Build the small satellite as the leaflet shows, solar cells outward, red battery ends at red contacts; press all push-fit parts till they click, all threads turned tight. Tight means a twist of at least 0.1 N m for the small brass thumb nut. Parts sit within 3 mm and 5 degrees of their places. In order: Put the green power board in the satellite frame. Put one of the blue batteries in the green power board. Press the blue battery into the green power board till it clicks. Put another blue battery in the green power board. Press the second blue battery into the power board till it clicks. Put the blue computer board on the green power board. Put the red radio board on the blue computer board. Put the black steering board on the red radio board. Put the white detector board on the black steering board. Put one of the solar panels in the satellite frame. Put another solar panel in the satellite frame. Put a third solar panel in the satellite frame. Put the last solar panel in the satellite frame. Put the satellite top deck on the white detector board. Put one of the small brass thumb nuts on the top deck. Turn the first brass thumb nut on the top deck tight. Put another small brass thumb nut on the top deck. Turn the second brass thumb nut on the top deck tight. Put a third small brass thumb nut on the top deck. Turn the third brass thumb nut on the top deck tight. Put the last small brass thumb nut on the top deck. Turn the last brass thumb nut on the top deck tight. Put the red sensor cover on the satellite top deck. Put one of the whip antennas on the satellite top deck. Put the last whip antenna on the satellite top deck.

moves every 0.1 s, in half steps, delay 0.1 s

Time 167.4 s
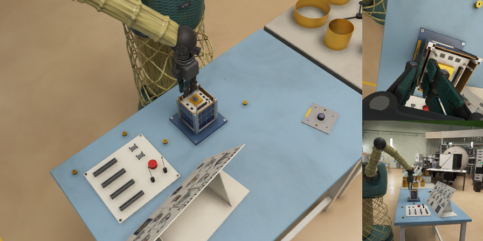C555 R487752461499600501564502423022e388628480

R562446494502496501500e538488497
R594486489502494501500e588494478
R620516487500492500500e619504467
R629528489500490500500e629514464
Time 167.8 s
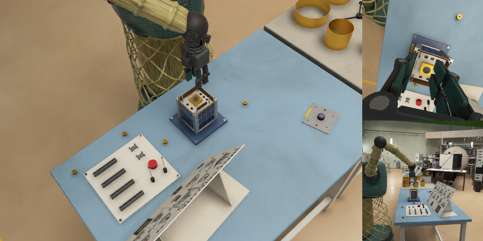C555 R498742459499600502566502425038e396626479

R630534490498490499500e631522464
R630536487499492497500
R632536488499492497500
R632536488499492497500
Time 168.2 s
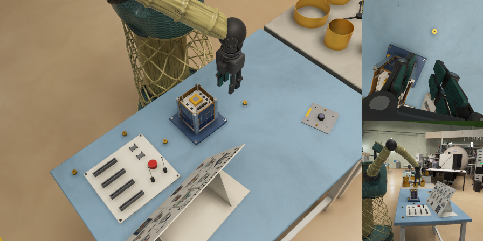C555 R529750456499600502571502430038e431632470

R632534488499492497500
R632534488499490497500e615554484
R631536485497490498500e614560488
R631536485497492498500
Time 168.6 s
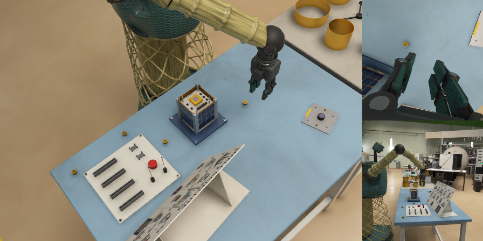C555 R554756454499600502575502434038e451639468

R632536488499492497500
R630536490499492497500
R630536487497492498500
R624536488497492498500e604582515
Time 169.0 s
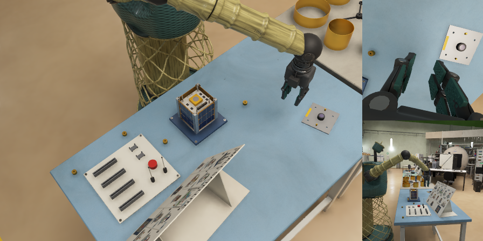C555 R586764451499600502580502440038e482658469

R608540491499492497500
R583546491499494497500
R551548493
R523544499497498498500
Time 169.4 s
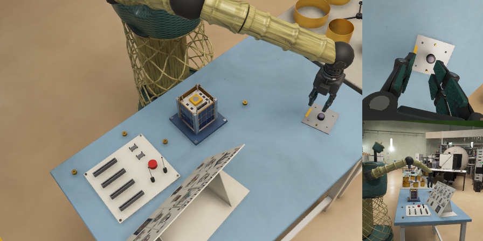C555 R607773449499600502583502444038e498674472

R506528499
hold
hold
hold
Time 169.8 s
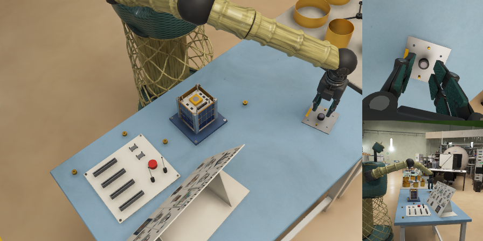C555 R608778449500600501583501444038e499676472

R501512498
R502528494
R502538494
R502540497
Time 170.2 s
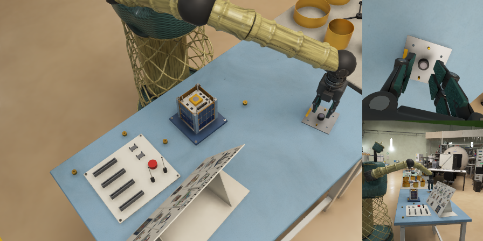C555 R608782448500600501583500444038e500678472

R502534501
R499526502
R499514502
hold
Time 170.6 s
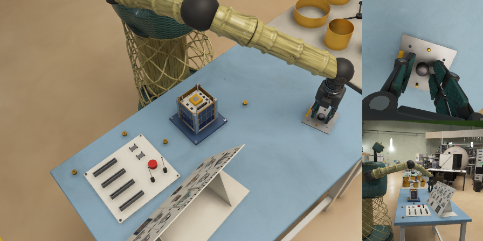C555 R609788448500600501583501444038e501681471

R500500500
R500500500500500500462
hold
hold
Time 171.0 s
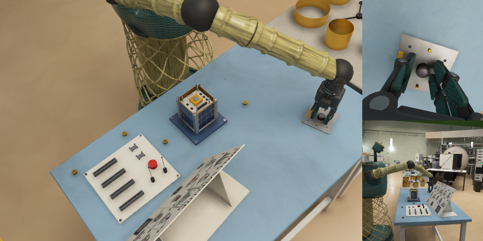C555 R609789448500600501583500444033e501682471

hold
hold
hold
R500478500
R497452501e484474499
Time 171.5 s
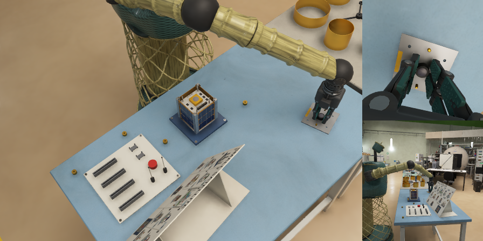C555 R609788448500600501583501444024e501681472

R487422501e473456496
R473404504500502500500
R449398504500504500500
R426404505500506500500
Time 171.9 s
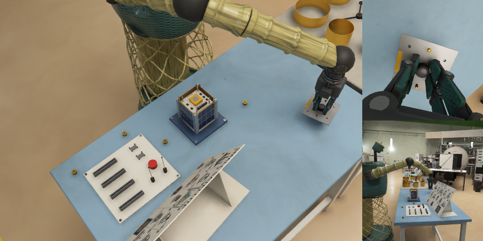C555 R603769448500600500582500443024e493667471

R402420506502508501500
R386440507502508501500e395422484
R379458507502508501500e390432483
R376466508502508501500e391438489
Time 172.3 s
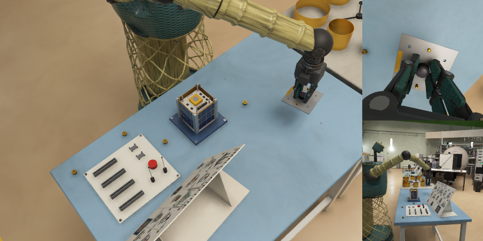C555 R583757450501600500579499439024e477653469

R375468509503510502500e390442495
R375468509502510501500e391448500
R375468509502510501500e387452505
R375468509502508501500e388456508
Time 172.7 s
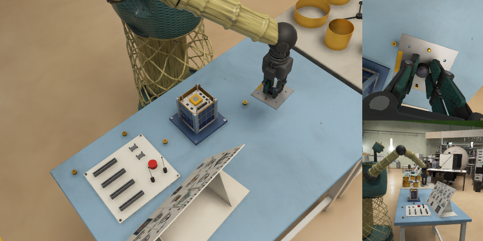C555 R557750451501600500575499434024e453640468

R375468509501508503500e387460513
R375470509501510503500
R375470509501510503500
R376468508502508501500
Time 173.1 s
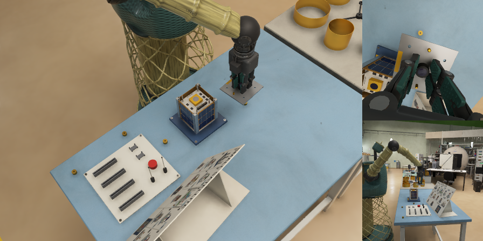C555 R527743453501600500570499428024e421629472

R381472508502508501500e382486524
R388482508502508504500e392494523
R407510505502508504500e419502515
R432536504501506503500e447510503
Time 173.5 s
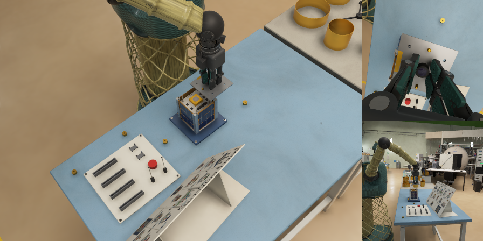C555 R505739454501600501566500425024e402627476

R462546503e480510494
R484542501
R497524501
hold
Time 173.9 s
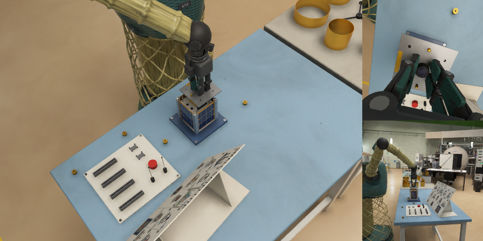C555 R498748455500600501564501424024e396629476

hold
hold
hold
R493500493
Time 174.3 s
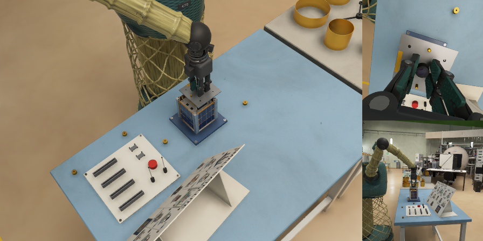C555 R498748455500600501564500424024e396629475

R485502487
R480502486
R482502488498500499500
R490500493
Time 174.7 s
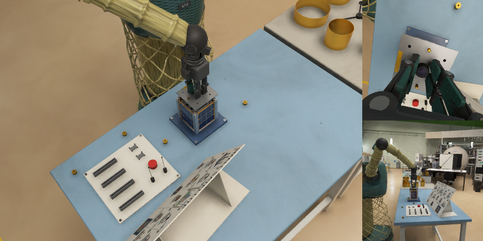C555 R494749452501600501564500424024e393630475

hold
hold
hold
hold
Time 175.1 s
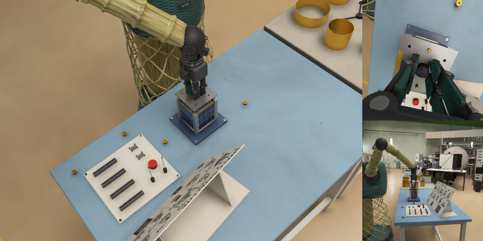C555 R494749452501600500564500424024e392630476

R500502500
R502504501
R502506501
R502508501
R500510500
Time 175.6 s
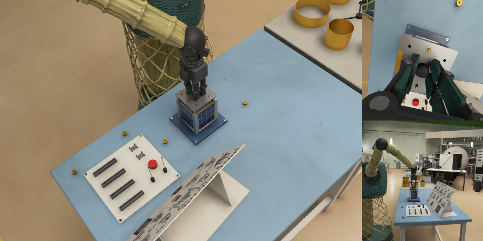C555 R494750452501600500564500424024e393630475

R500510500
R500512500
R500510500
R501510503
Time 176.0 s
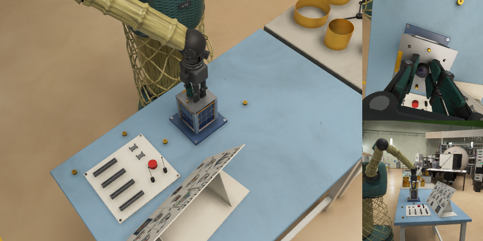C555 R494752451501600500565500424024e394631474

R501510503
R500508500
hold
hold
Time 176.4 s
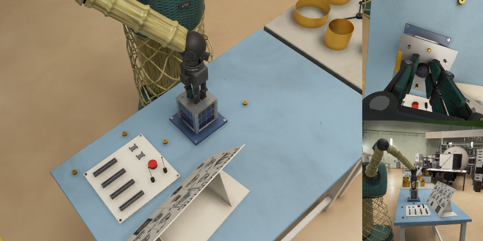C555 R494754452501600500565500424024e395631474

R499504502500500500510
hold
hold
hold
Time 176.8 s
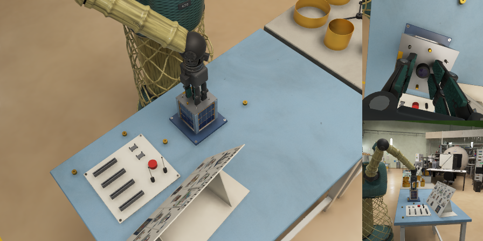C555 R494755452500600500564500424034e395631473

hold
hold
R502480501
R504458501500498500500e482494512
R517436507500492500500e487490513
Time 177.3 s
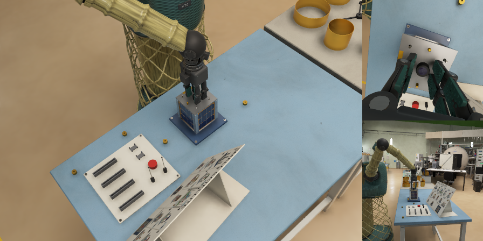C555 R494752452501600500565500424034e395631474

R536434515500482500500e503488509
R565464525500468500500e541494494
R588504534500456500500e575508476
R603528537500450500500e596516466
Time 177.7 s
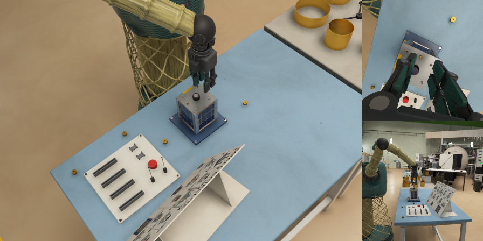C555 R504742456501600500577500436034e396629475

R608538540500446500500e604524462
R607546542500446500500e608532462
R601556540500450500500e606538466
R586576534499458497500
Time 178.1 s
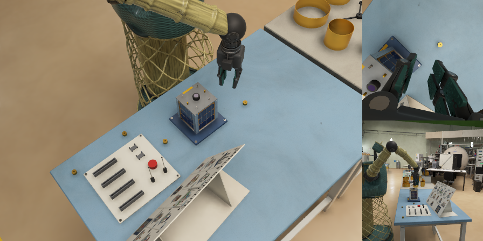C555 R526751464499600500596501471034e419633468

R567594526499466497500
R542600517501478498500
R525594510501488498500e554546474
R511572505499494497500e532536481
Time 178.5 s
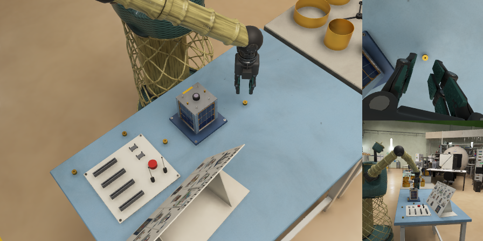C555 R539772469499600501600501492034e441645461

R502548501e518524488
R499524502
R500508500
hold
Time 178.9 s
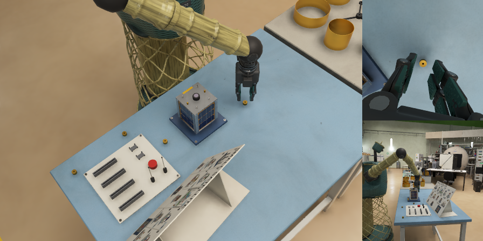C555 R540779469500600500600500493034e444649459

hold
R501514498
R504528498
R504536498
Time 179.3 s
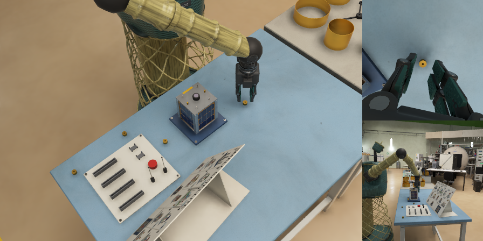C555 R540781469500600500600500493034e444649459

R503536499
R500532500
R499526502
R499516502
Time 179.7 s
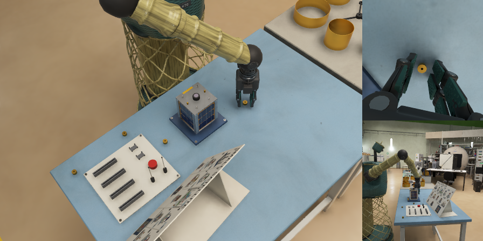C555 R540789469500600501600500493034e449653458

hold
hold
R500498500500500500466
hold
